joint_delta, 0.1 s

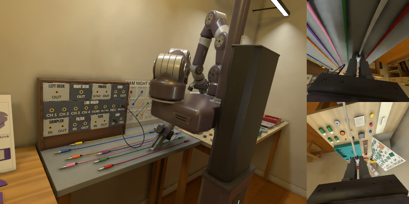R joints 17 2 28 138 88 -38 -19, 256 -395 298, -1 -64 -77, 100 -1 0, 12. L joints -58 74 16 86 150 -43 -3, 255 20 18, 0 63 -77, -100 -1 0, 12. Torso joints 826. Base. Camera -372 647 456, 72 -66 -21, -65 -75 12

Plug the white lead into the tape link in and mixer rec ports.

R500500500500499500501488 L497472501521505495497488
